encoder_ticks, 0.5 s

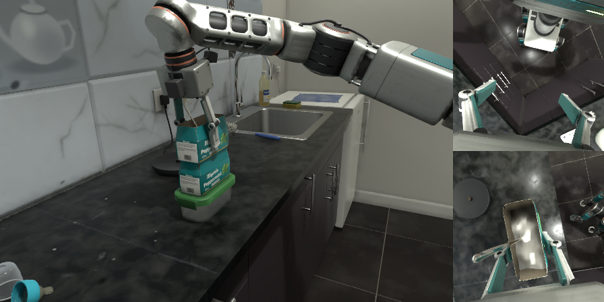R joints 136 47 -119 53 -137 143 78, 617 -599 187, -18 -18 -97, -71 70 0, 65. L joints 147 0 -82 81 -93 128 -137, 396 -65 321, 0 0 -100, 0 100 0, 144. Torso joints 180. Camera 748 110 405, -25 -91 -33, -96 28 -4
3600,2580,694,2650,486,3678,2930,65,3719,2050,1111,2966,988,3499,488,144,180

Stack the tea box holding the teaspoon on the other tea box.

3601,2578,692,2647,487,3680,2927,96,3719,2050,1111,2966,988,3499,488,144,180
